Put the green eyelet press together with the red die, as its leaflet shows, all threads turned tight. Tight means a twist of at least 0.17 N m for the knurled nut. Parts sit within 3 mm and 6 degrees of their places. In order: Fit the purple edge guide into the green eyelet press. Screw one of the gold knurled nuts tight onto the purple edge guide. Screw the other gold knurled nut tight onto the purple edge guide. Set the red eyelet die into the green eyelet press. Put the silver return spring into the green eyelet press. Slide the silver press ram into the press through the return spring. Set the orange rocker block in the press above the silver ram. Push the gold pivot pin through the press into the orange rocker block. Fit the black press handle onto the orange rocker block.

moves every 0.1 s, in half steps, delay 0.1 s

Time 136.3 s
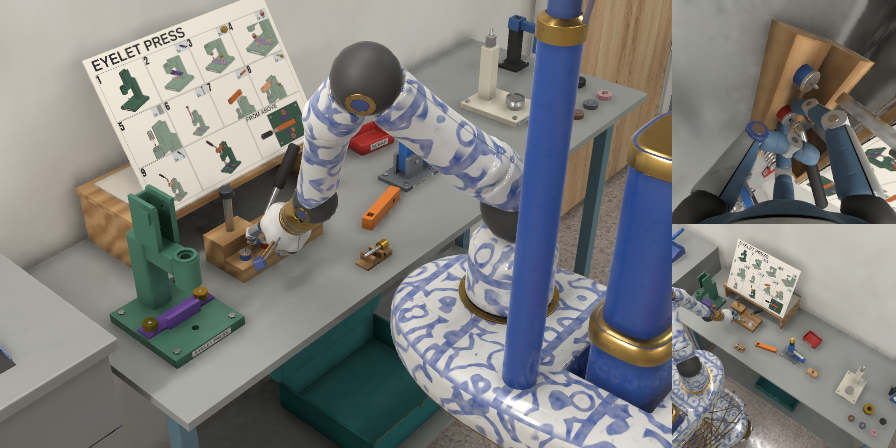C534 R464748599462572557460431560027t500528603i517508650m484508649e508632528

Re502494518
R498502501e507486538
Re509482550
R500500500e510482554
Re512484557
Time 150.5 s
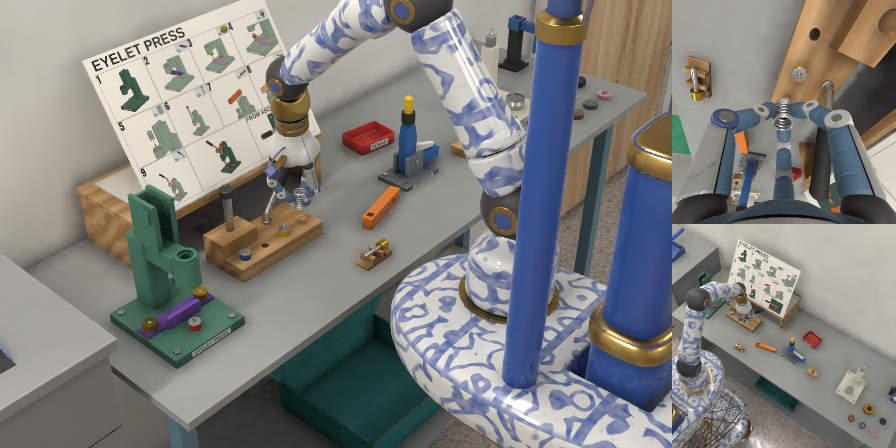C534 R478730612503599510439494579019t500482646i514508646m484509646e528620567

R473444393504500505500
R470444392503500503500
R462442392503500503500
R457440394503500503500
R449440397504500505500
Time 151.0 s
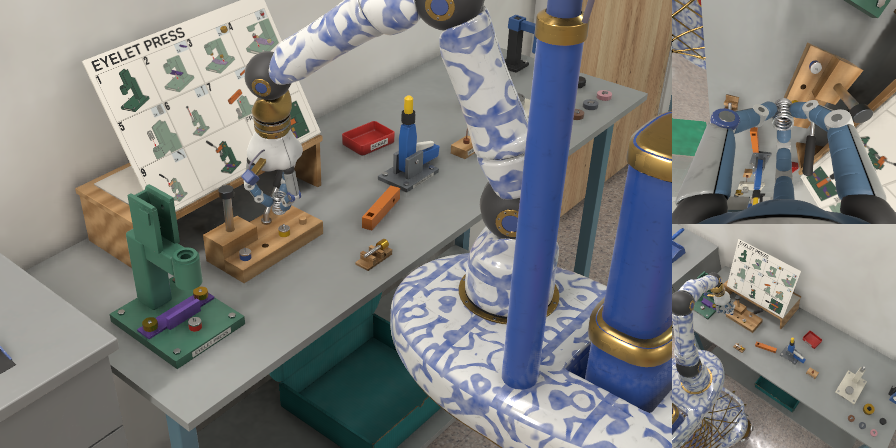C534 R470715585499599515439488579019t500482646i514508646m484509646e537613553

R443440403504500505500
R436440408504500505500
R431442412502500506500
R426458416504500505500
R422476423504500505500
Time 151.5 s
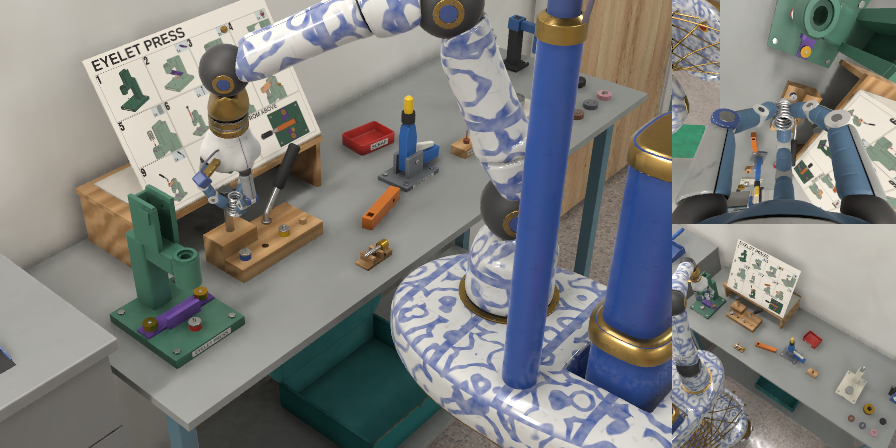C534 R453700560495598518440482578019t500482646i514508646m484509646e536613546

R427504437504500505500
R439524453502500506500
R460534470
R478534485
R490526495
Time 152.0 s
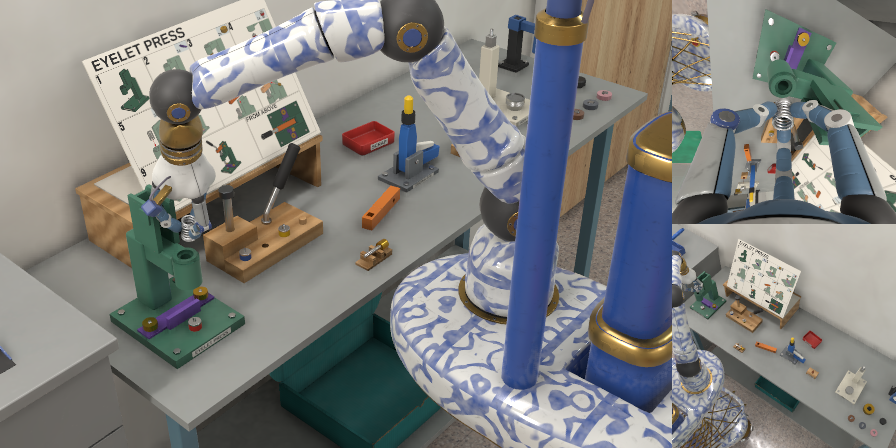C534 R439702547492597521441478578019t500482646i514508646m484509646e522619541

R496516501i488492493m513493493
R501508502
hold
hold
hold
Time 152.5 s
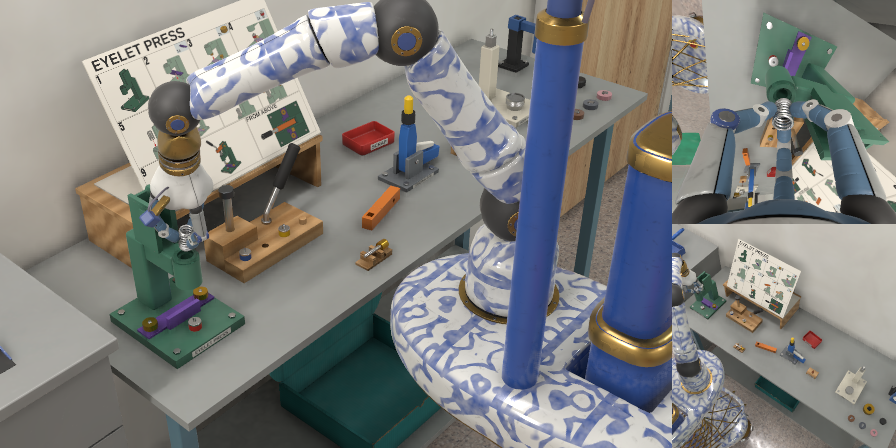C534 R437707547492597521441478578019t500482646i515508646m484509646e520620541

hold
R495508498496498501500
R492514496494498500500
R493516498
R497510499497500499500
R503506497
hold
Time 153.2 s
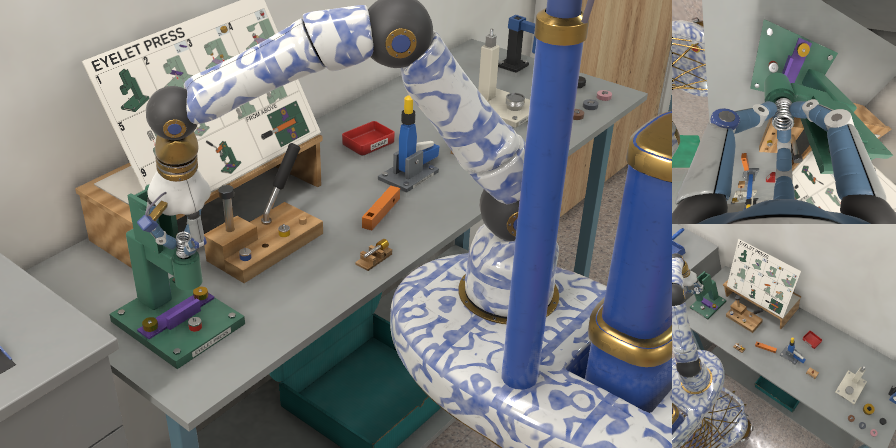C534 R436709546492598518440481578019t500482646i515508646m485509646e519621542

R503502497
R504500499497500497500
R502500499493500492500
R497502503490500489500
R495502504489500487500
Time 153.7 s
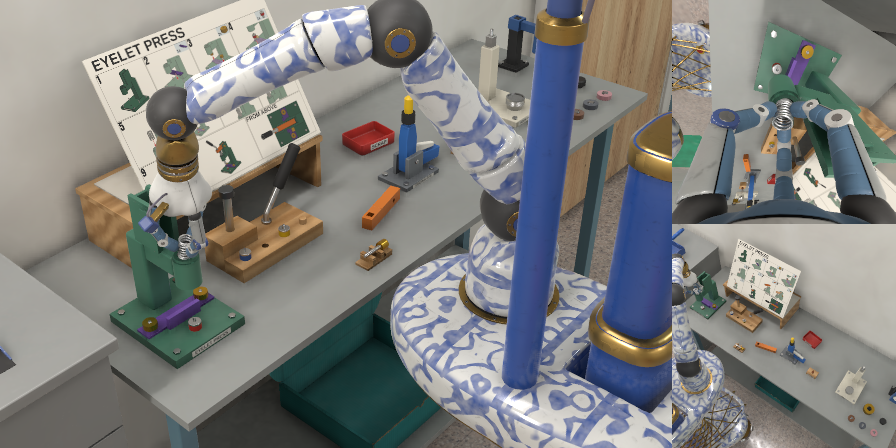C534 R437710546494599515440484578019t500482646i515508646m485509646e518622542

R495502504487500488500
R498502505490500491500
R498502505493500492500
Rt500511495i487493494m511493495
hold
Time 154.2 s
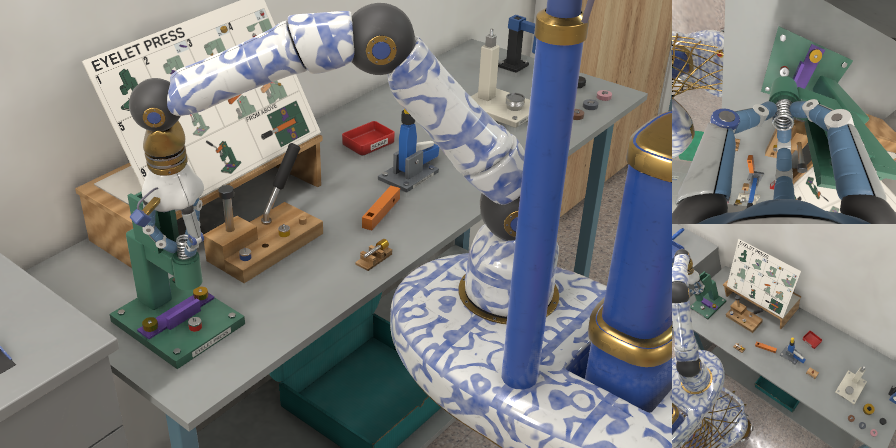C534 R436711546504600507439497579019t500482646i515508646m485509646e512626546

hold
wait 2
Rt500505498i493496497m506496497
Rt500501500i500499500m501500500
Rt500499500i501500500m499501500
Rt500498500i501501500m499501500
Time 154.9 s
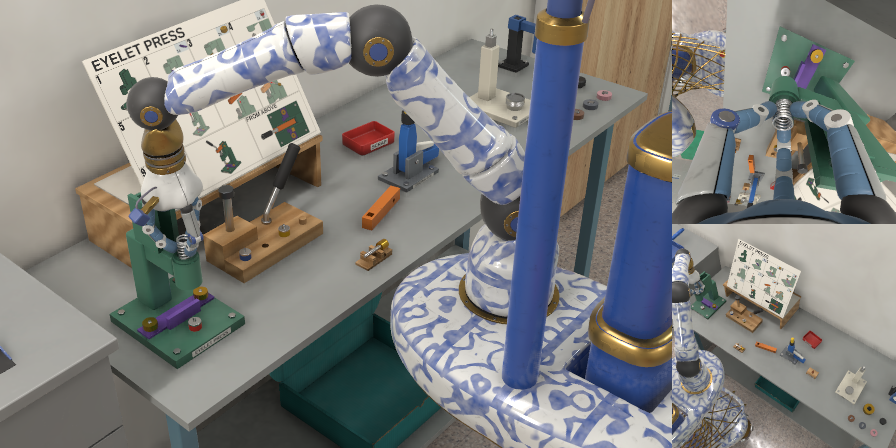C534 R436711547505600506439498579020t500482646i515508647m484509646e512626546

Ri502501500m498501500
Rt500497500i502501500m498501500
Rt500492500i508505500m493504500
Rt500490500i510506500m491505500
Rt500492500
hold
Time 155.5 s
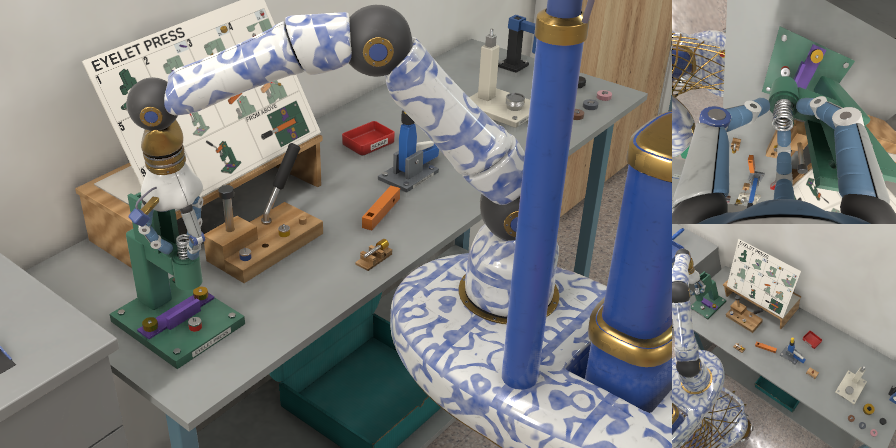C534 R436711547505600506439498579036t500473647i522512647m477513646e512626546

hold
Ri501501500
R500496500
R500488500
R502472499
R506454500
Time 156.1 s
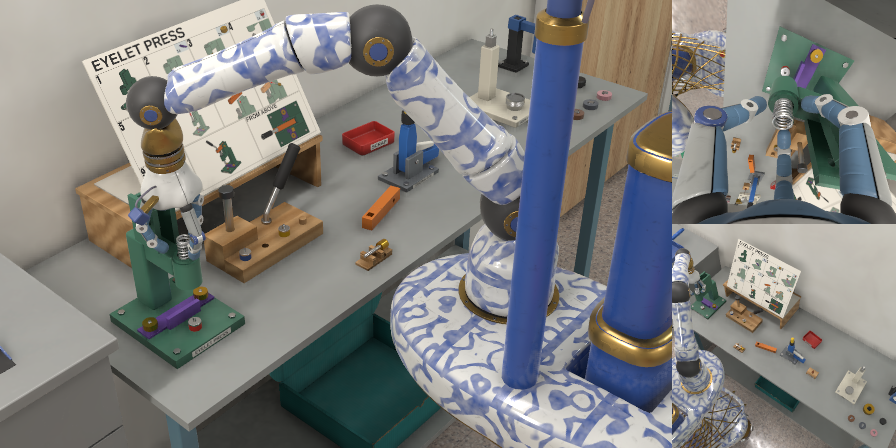C534 R436710547505600506439498579046t500469647i527516647m473516647e512626546

R520442508
R541436521498500501500
R563448541496500501500
R579470561496500501500
R577496581496500501500
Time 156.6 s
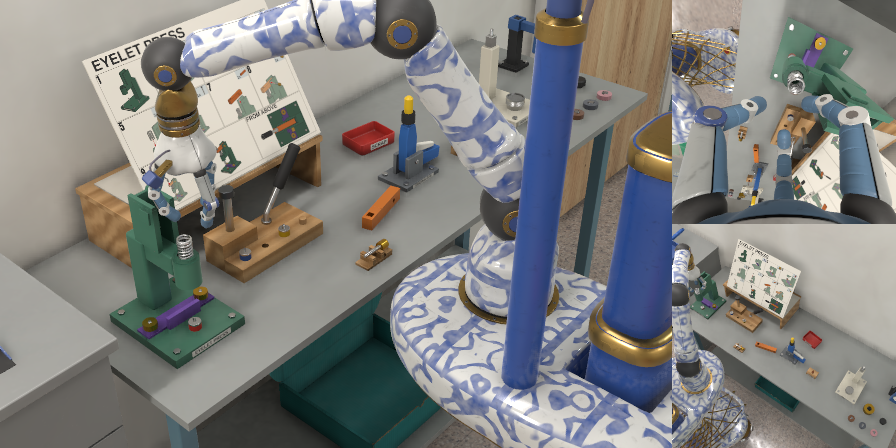C534 R444696551503600505439498579046t500469647i527516647m473516647e522619547

R566518598496500501500
R544528614496500501500
R516530619496500501500
R487528621
R463522617499500503500
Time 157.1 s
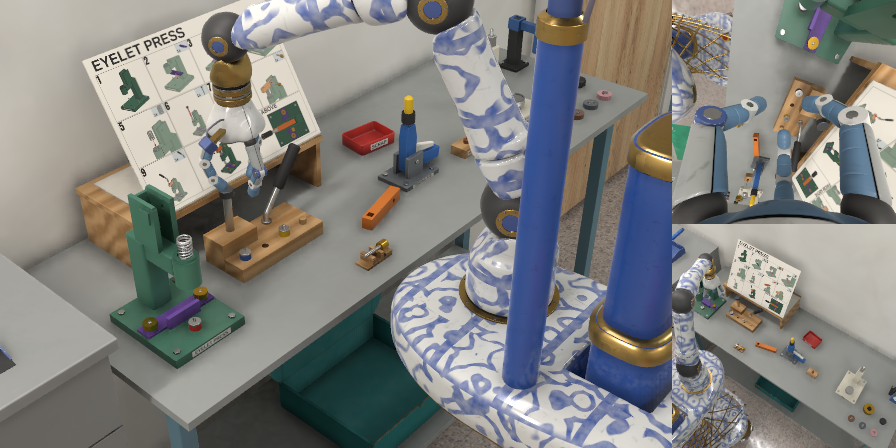C534 R458700577501600501439500579046t500469647i527516647m473516647e532615554

R453522608
R453528589
R461536564500502500500
R475540536
R488534515501500502500
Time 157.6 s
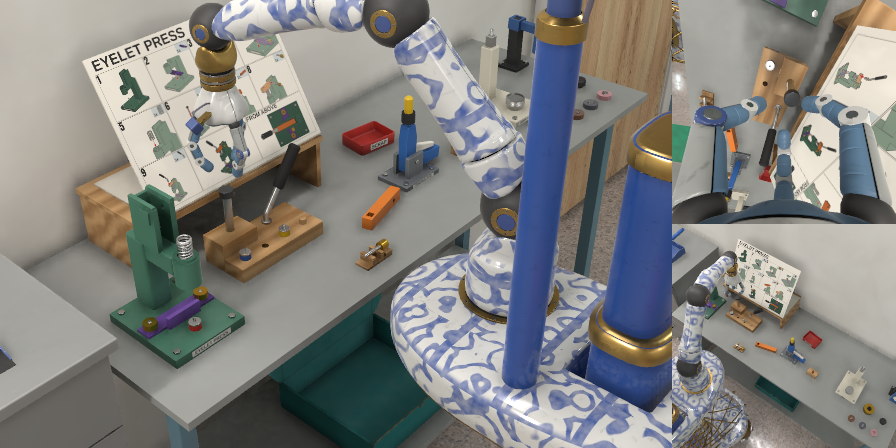C534 R447707602501600499439501579046t500469647i527516647m473516647e519626567

R497522503
R500512500
hold
hold
hold
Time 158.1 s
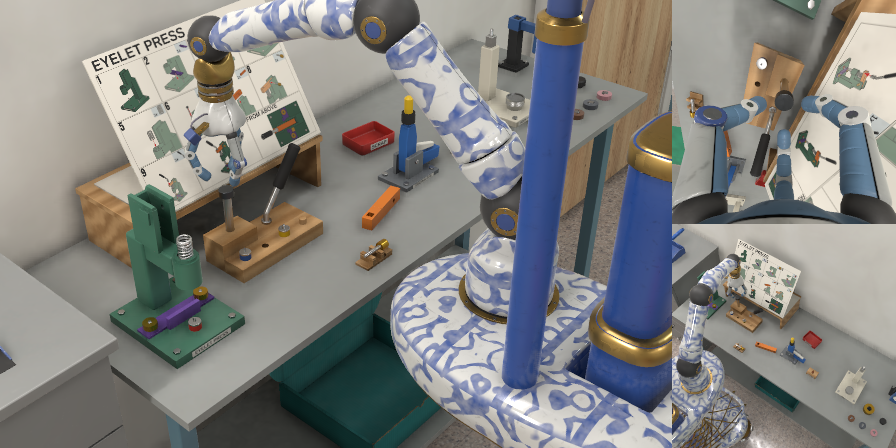C534 R446713604500600499439501579046t500469647i527516647m473516647e517628569

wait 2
R500510500t500505500i495497500m504498500
R500522500
R501536502503500501500t500505500i495497500m504498500
R501544502t500505500i495497500m504497500
R501536502t500505500i495497500m504497500
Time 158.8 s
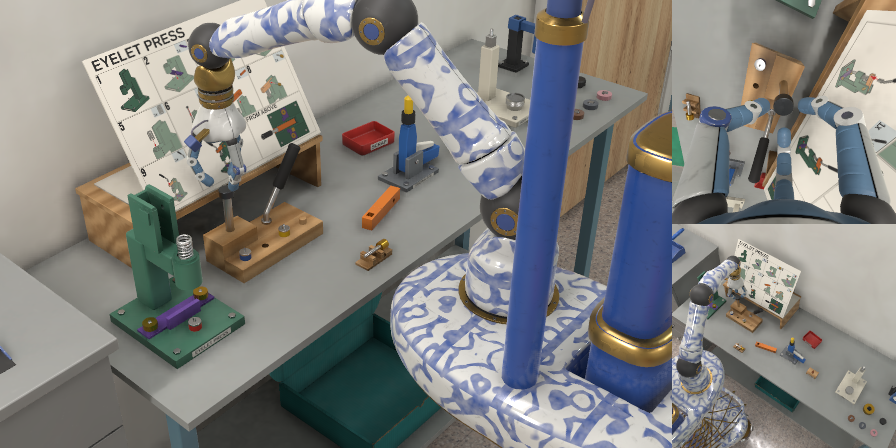C534 R446717604500600500439500579037t500474647i523513647m476514647e516629569

R500524500t500505500i495497500m504497500
R500512500t500505500i495497500m504498500
Rt500505500i495497500m504498500
Rt500501500i499499500m504498500
Rt500503499i495497498m504498499
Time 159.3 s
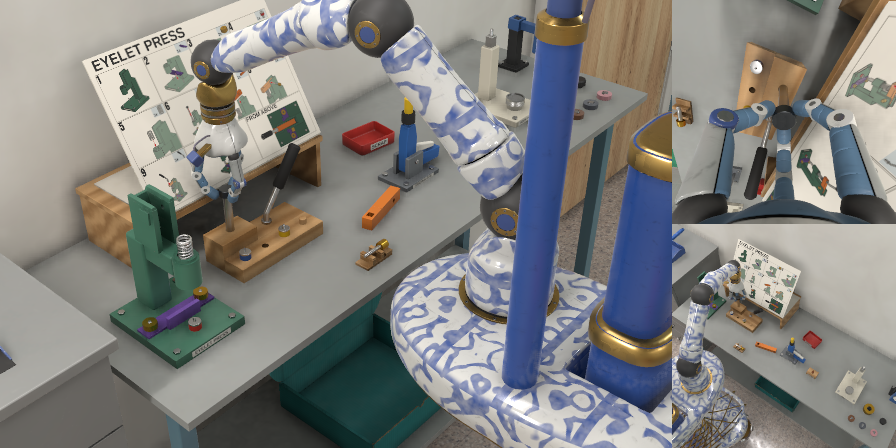C534 R446723604500600501439499579025t500480647i517510648m481511647e514630570

Rt500509496i488493494m510494495
Rt500515493i481489489m516491491
R500498500t500512495i485491492m513492493
R500492500t500511495
R500484500
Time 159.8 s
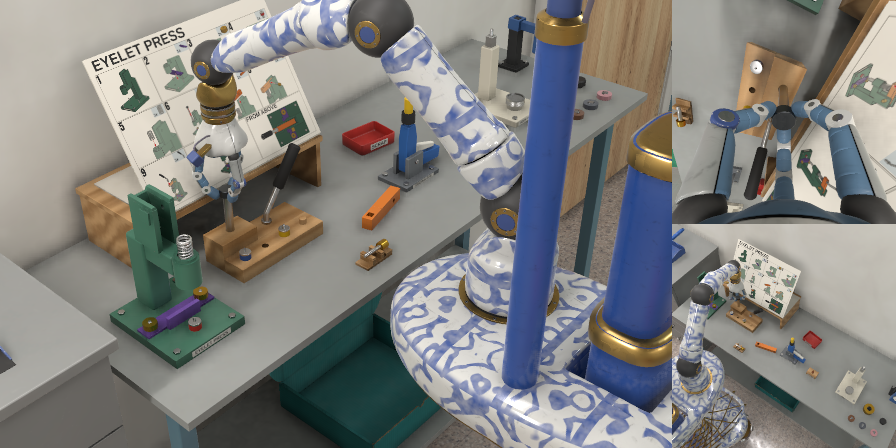C534 R446723604500600501439499579022t500481647i516509647m483510646e515630570

R500466500t500512494i484490491m514492492
R502452499t500514494i482489490m516491491
R502438499t500515492i481488488m518490489
R502432499t500515493
R502430495
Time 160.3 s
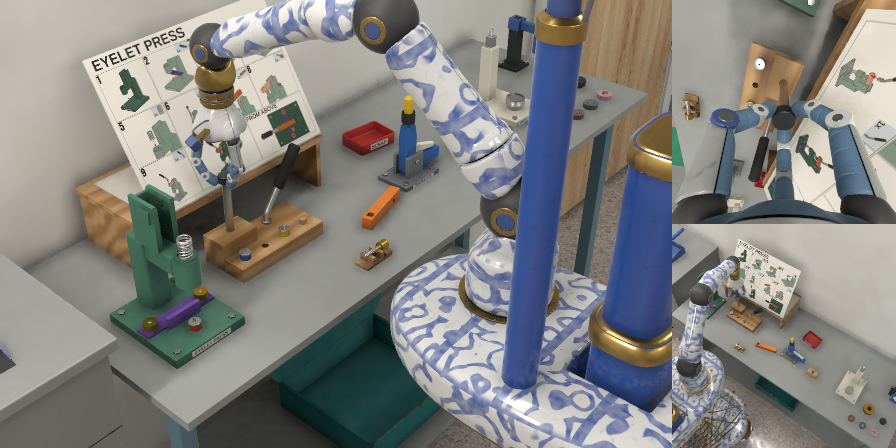C534 R446714604499600501439499579022t500481646i516509647m483510646e517628568

R504432486m517490490
R506436462
R510436439
R513436417
R512438402
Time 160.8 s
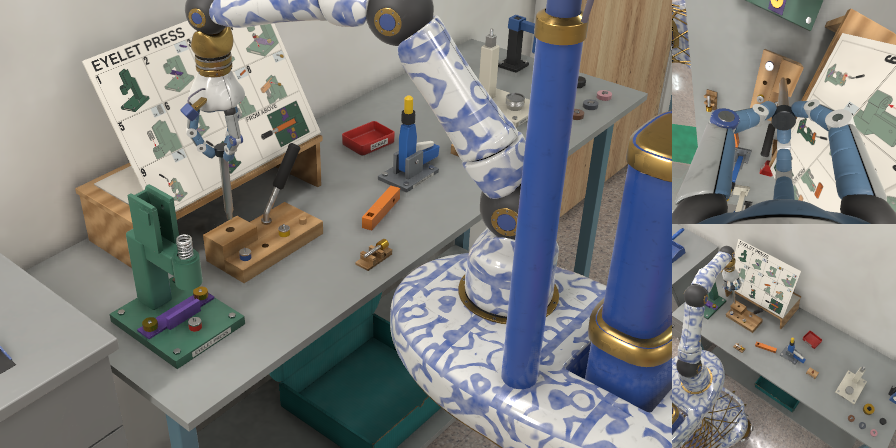C534 R447697597499600501439499579021t500481646i516509647m483510646e522622563

R505436394
R500432392
R491428397
R483428402
R471428406497500499500
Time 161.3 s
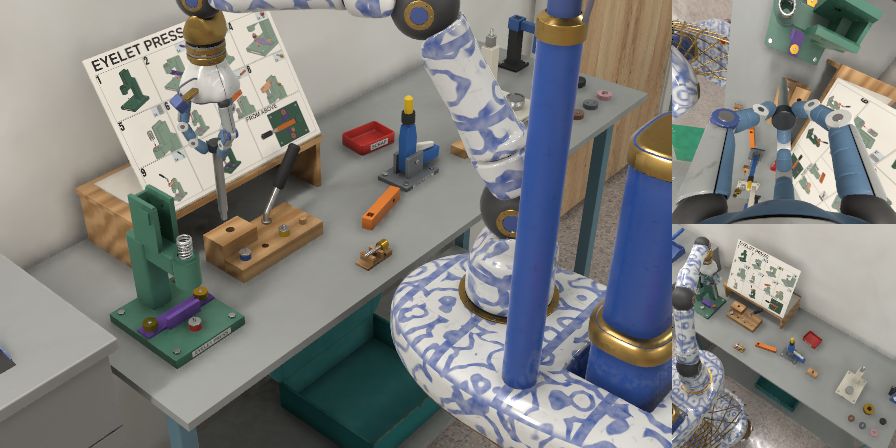C534 R448679570499600501439499579021t500481646i516509647m483510646e529616553

R461434412
R457452426
R459476442
R470502464
R480518479
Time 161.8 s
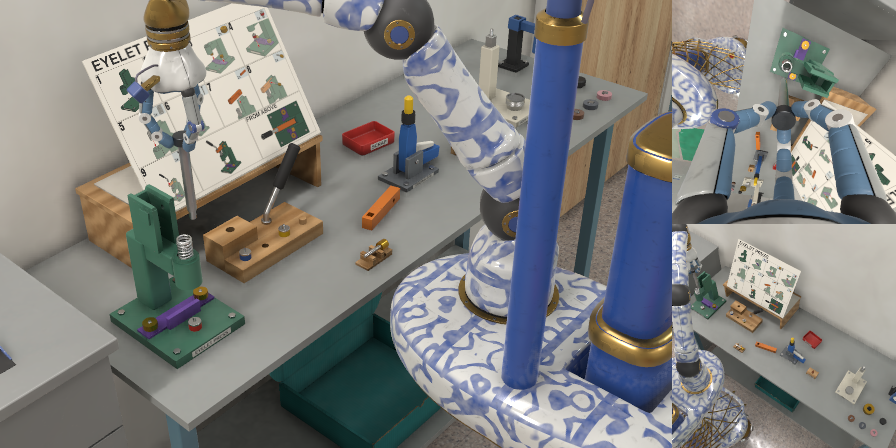C534 R439666549500600501439500579021t500481646i516509647m483510646e518622547

R491518493
R497512499
hold
R503500501
hold
